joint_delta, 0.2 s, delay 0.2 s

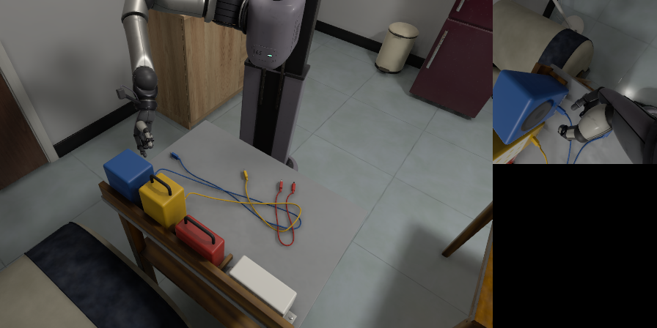R joints 115 61 43 106 76 27 -7, 570 -190 96, 66 68 -32, 7 -47 -88, 20, tips 12 17 105, 13 64 106, 5 36 62, -8 34 56. Torso joints 707. Base. Camera 1119 276 788, -65 -19 -73, -36 93 7

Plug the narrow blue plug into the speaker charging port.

R459369533596115844941486t500506500i500490500m500500501r500500499 B500500500
